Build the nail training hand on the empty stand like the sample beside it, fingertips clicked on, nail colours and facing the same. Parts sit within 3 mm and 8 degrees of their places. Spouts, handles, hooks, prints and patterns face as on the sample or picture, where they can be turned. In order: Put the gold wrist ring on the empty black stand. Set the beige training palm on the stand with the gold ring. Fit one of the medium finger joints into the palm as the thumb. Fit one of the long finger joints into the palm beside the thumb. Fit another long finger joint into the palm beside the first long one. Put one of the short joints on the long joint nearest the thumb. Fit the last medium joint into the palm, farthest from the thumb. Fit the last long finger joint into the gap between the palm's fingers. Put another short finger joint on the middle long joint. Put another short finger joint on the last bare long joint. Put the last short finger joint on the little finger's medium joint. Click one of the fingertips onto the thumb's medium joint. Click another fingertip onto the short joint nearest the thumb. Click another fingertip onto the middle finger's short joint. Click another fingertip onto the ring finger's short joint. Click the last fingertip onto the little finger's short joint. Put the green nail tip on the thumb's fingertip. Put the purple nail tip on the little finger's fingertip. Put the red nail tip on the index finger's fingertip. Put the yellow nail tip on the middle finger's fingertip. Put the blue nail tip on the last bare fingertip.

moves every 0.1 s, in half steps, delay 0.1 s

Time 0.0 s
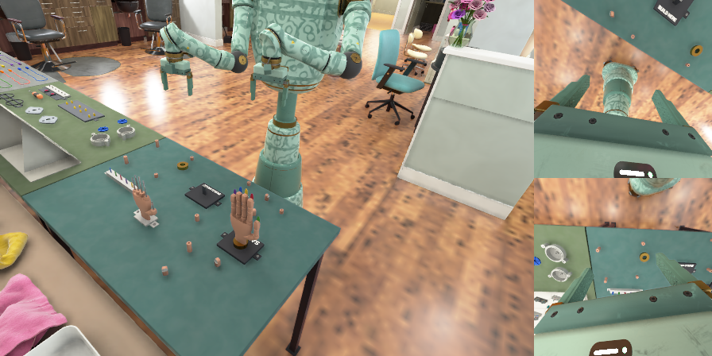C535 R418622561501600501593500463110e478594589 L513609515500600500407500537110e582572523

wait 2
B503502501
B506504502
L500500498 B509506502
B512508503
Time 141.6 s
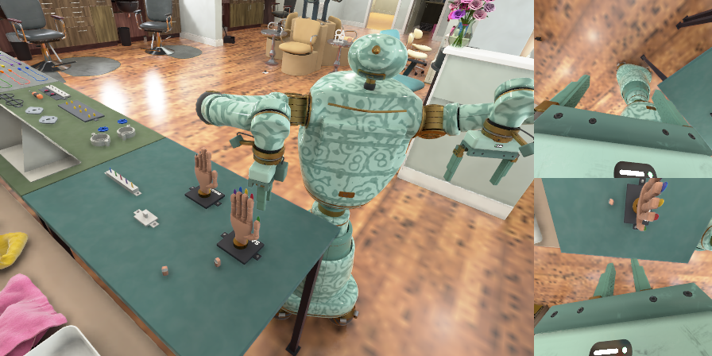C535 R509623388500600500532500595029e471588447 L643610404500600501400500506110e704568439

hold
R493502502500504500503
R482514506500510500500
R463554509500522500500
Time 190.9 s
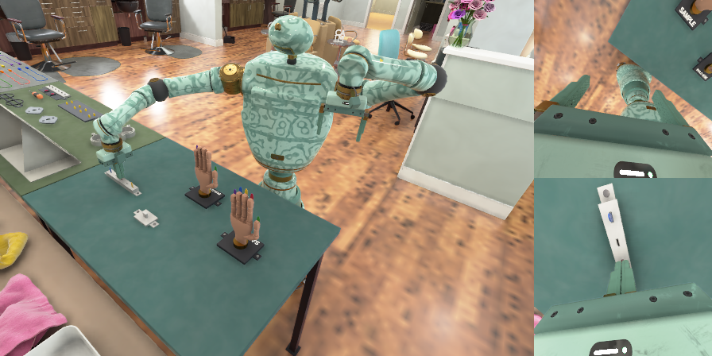C535 R372685490500600500561500579000e398618556 L566610456500600501403500526110e633568478

R537440492
R571426486
R591422483
R599422481
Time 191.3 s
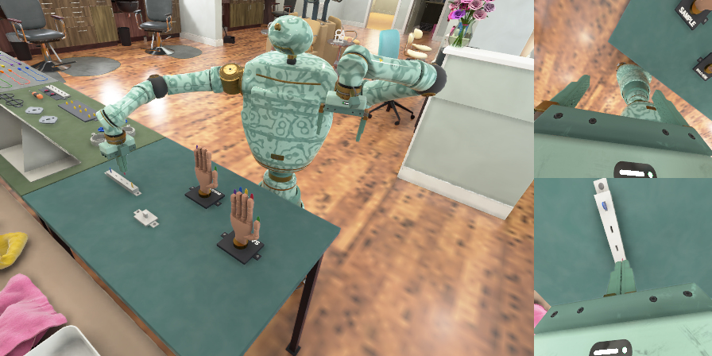C535 R382672488499600500561500579000e398614559 L566610456500600501403500526110e633568478

R602424479
R602424479
R604422480
R601422481
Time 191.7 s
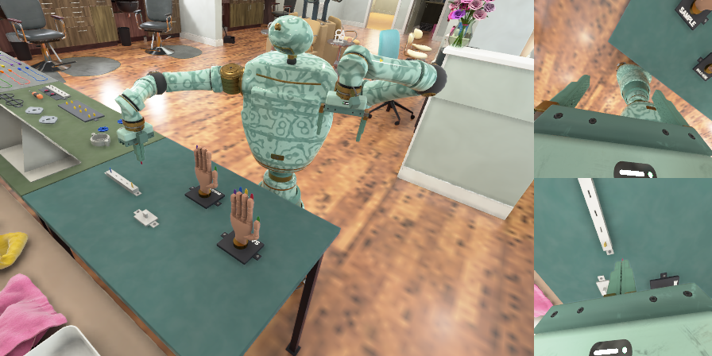C535 R403656483499600500561501579000e398610554 L566610456500600501403500526110e633568478

R601422481
R602424479
R604424480502498500500
R606426480
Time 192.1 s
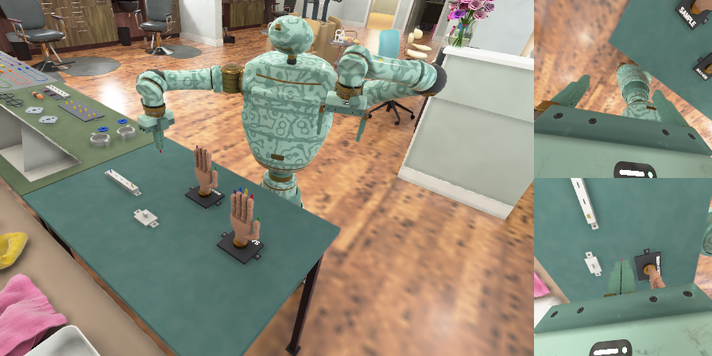C535 R424640479499600500561501579000e400603542 L566610456500600501403500526110e633568478

R610438479
R614454478
R616480479
R612504480
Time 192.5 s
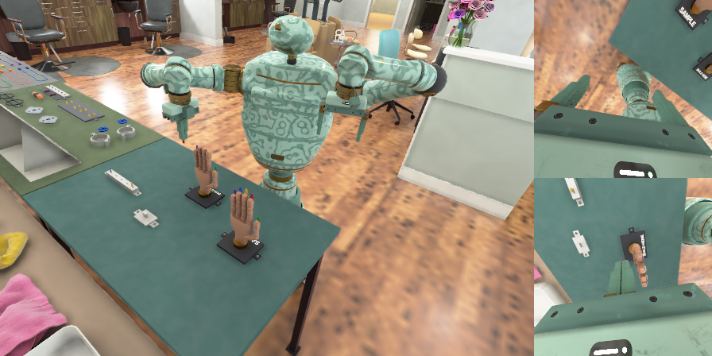C535 R447628475499600500560500580000e407594527 L566610456500600501403500526110e633568478

R586516484
R556516489
R526510494
R508504500
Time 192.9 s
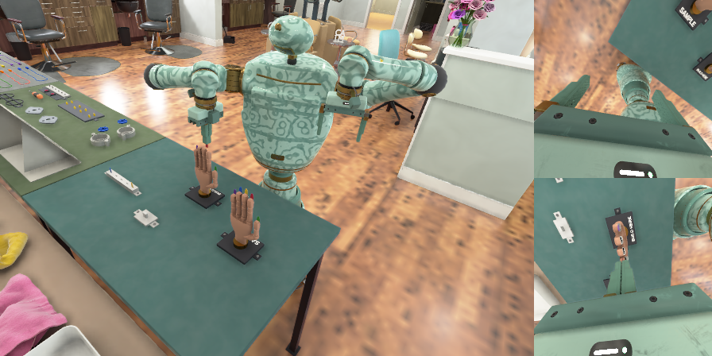C535 R463631471499600501560500580000e413594519 L566610456500600501403500526110e633568478

hold
hold
hold
R501504502
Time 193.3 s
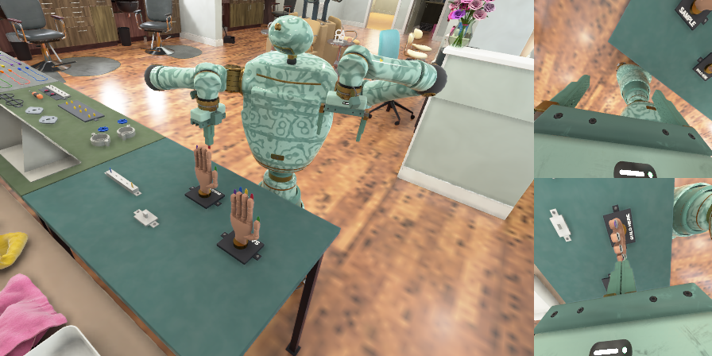C535 R463631471499600501560500580000e413594519 L566610456500600501403500526110e633568478

R503508503
R501508502
R500508502
R498508500
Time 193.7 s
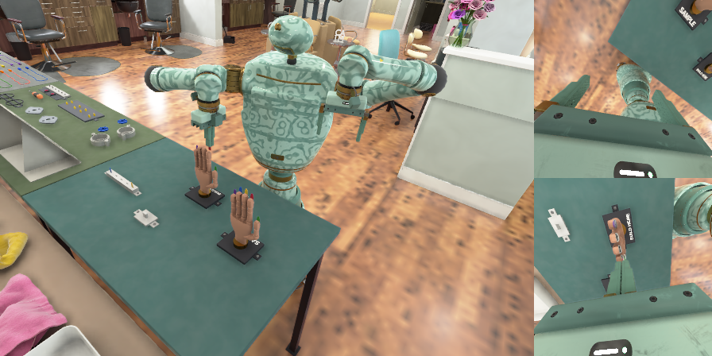C535 R464633472499600501560500580000e412595519 L566610456500600501403500526110e633568478

R499508498
R499508498
R498508500
R500510502
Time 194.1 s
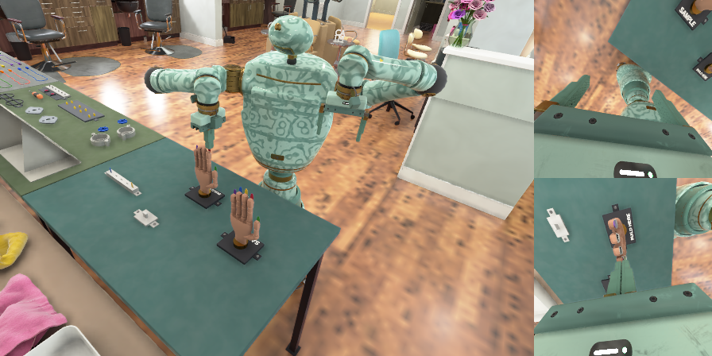C535 R463635471499600501560500580000e412596519 L566610456500600501403500526110e633568478

R500510502
R500510502
R500514502
R500516502
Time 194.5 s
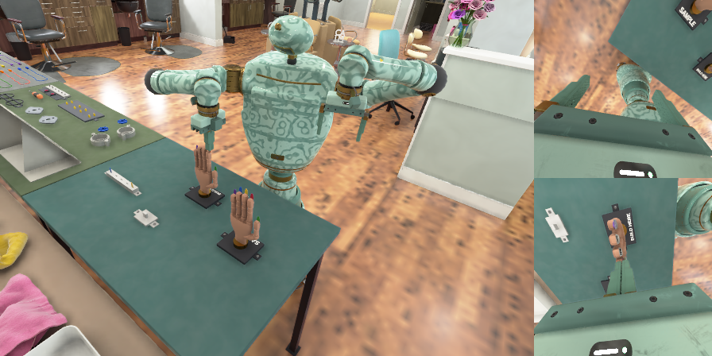C535 R463637471499600500560500580000e412598519 L566610456500600501403500526110e633568478

R500514502
R500500500
hold
hold
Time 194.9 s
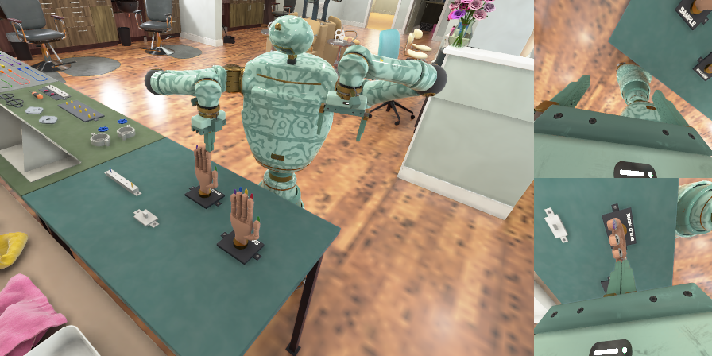C535 R463637471499600500560500580000e412598519 L566610456500600501403500526110e633568478

hold
hold
R500500502
R500500502500500500512
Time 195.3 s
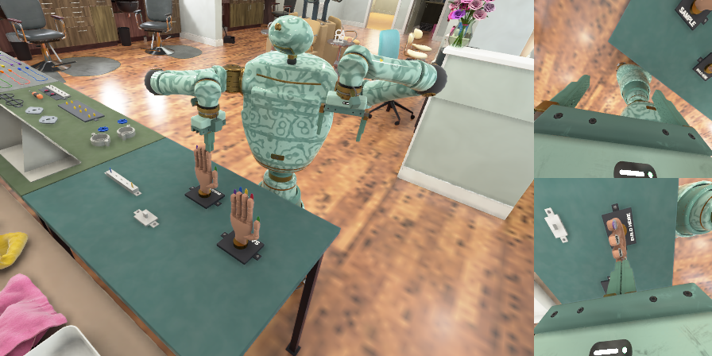C535 R463637471499600500560500580000e412598519 L566610456500600501403500526110e633568478

hold
hold
hold
R500494500
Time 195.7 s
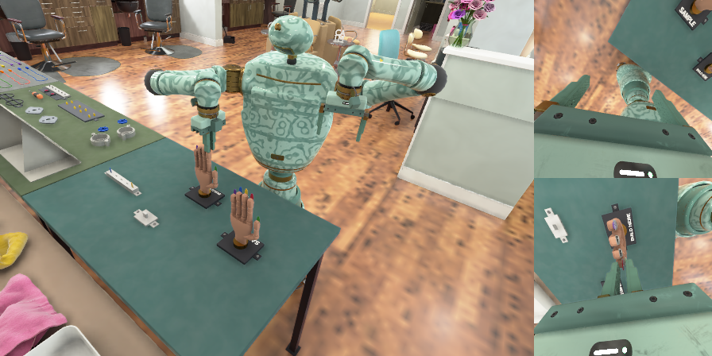C535 R463637471499600500560500580012e412598519 L566610456500600501403500526110e633568478

R500478502
R491460502
R462452503
R431460506500500500505
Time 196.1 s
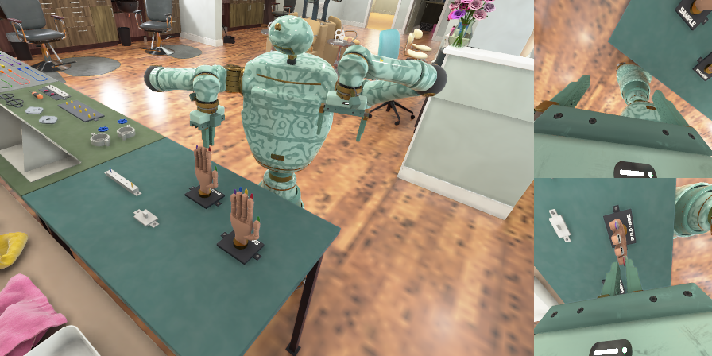C535 R460631472499600500560500580012e411593521 L566610456500600501403500526110e633568478

R407502510
R397544510
R395570509
R399576510
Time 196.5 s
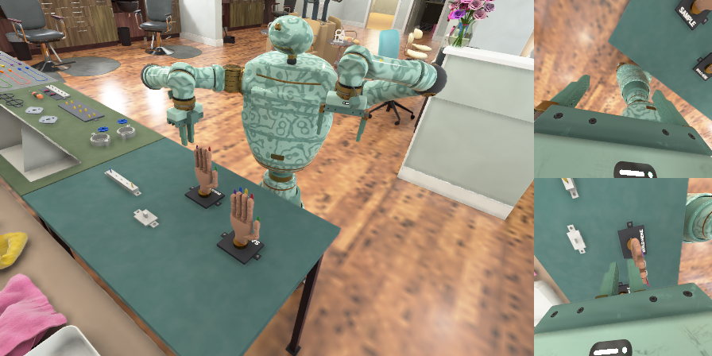C535 R439637473500600501560500580017e404600533 L566610456500600501403500526110e633568478

R401578511500502500500e479562554
R401578511e483554552
R401578511
R401578509
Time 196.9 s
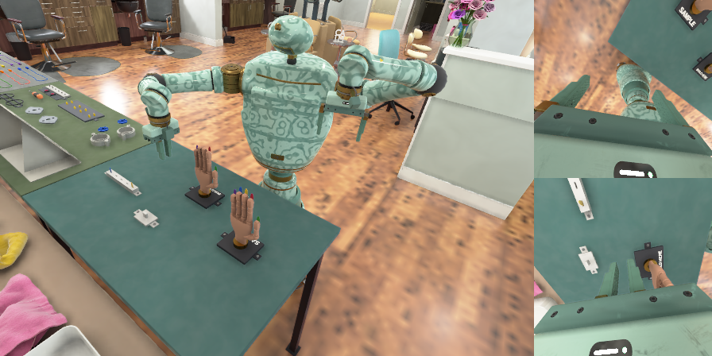C535 R418653476500600501561499580017e400611544 L566610456500600501403500526110e633568478

R401578509
R401578509498500500500
R402576507
R410570507
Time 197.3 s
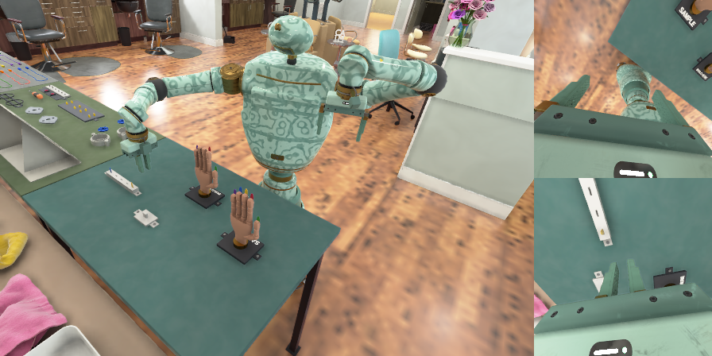C535 R397670478501600501561499579017e399617549 L566610456500600501403500526110e633568478

R433552506
R458532502
R482514500
hold
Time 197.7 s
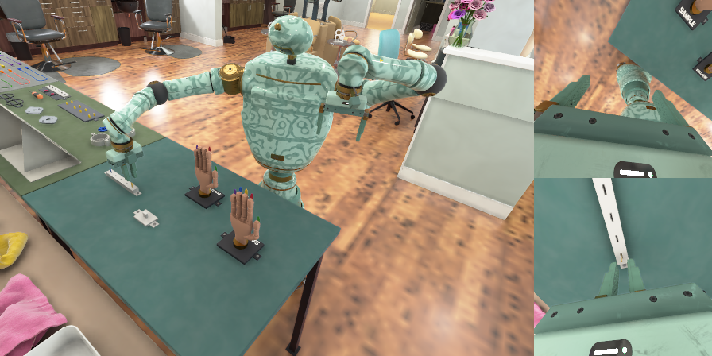C535 R387678479501600501561499579017e400620549 L566610456500600501403500526110e633568478

hold
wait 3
R502498499
hold
hold
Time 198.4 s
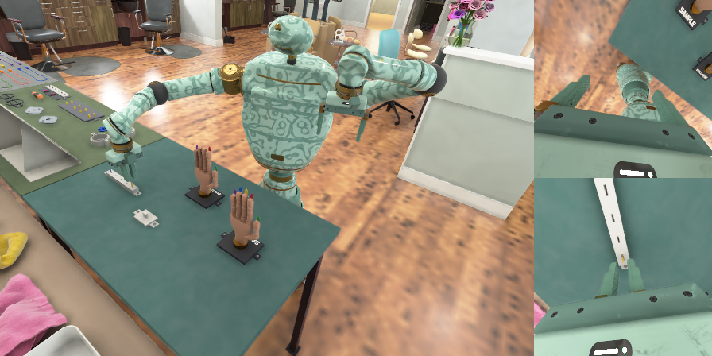C535 R387678479500600500561499579017e400620549 L566610456500600501403500526110e633568478

hold
R500514500
R500526500
R500532502
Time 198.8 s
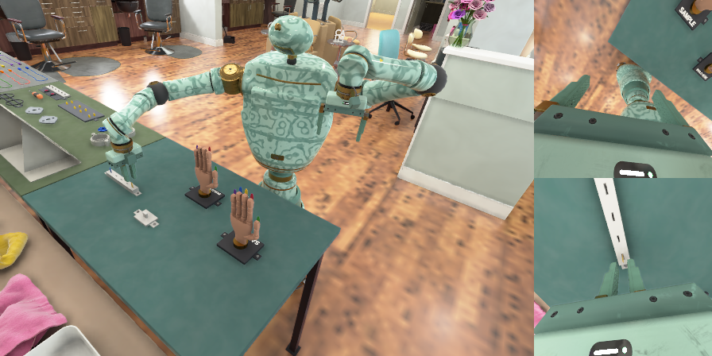C535 R387680478501600501561499579017e400621549 L566610456500600501403500526110e633568478

R500530502
R500520500
R500506500
hold
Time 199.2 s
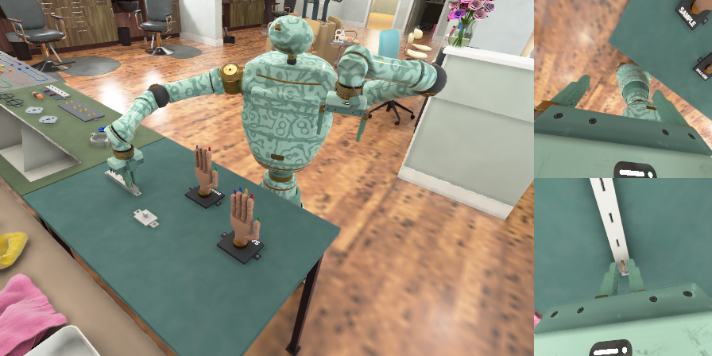C535 R387685478500600500561499579017e401623549 L566610456500600501403500526110e633568478

R501498502500500500483
hold
hold
hold
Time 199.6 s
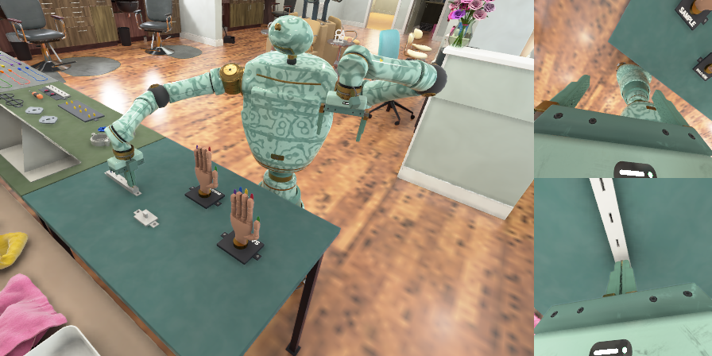C535 R387685479500600501561499579000e400622549 L566610456500600501403500526110e633568478

hold
hold
R502478500
R508454500
R540430497
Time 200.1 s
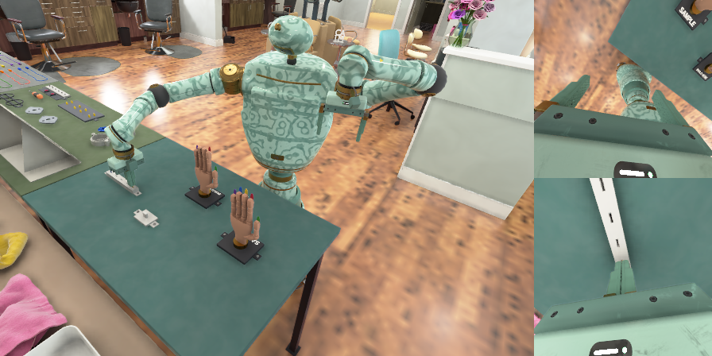C535 R387682478501600501561499579000e400621549 L566610456500600501403500526110e633568478

R575414498
R594408496
R597408497500500500500
R599408497
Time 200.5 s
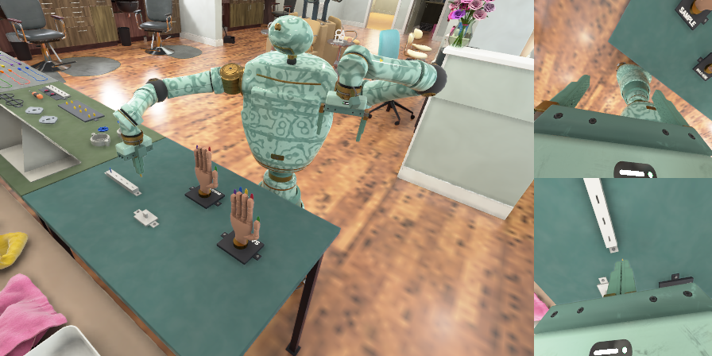C535 R402665478500600500561500579000e399615549 L566610456500600501403500526110e633568478

R602408496
R602408496502500500500
R602408496
R606414495
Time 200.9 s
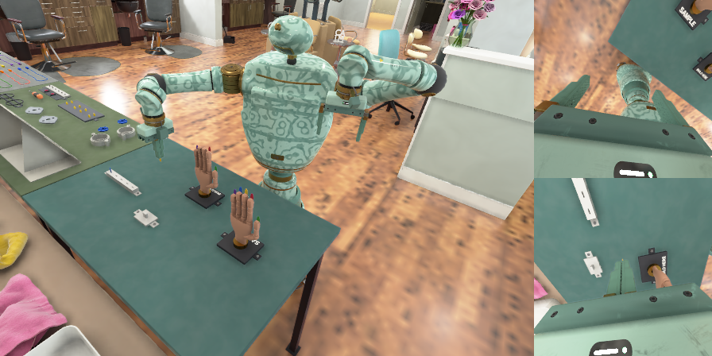C535 R423646477499600500561501579000e400606541 L566610456500600501403500526110e633568478

R613426494
R621444494
R623460495
R597478497500500500500
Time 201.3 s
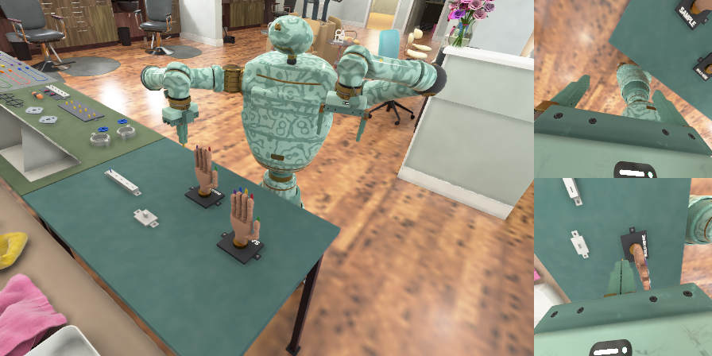C535 R447632475499600500561501579000e406596528 L566610456500600501403500526110e633568478

R566492500
R533498500
R512500501
hold
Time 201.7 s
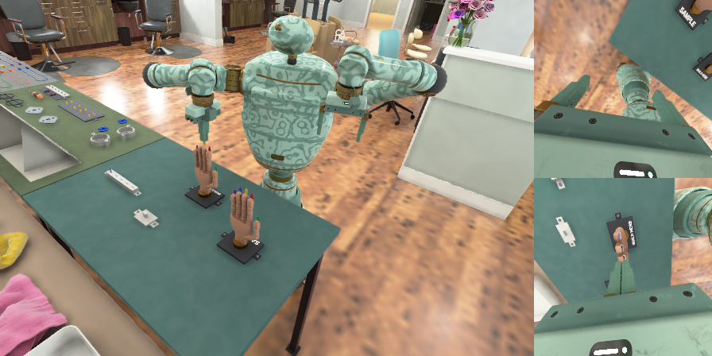C535 R459630475499600500561501579000e410593523 L566610456500600501403500526110e633568478

hold
hold
R502504500
R501508502
R501510502
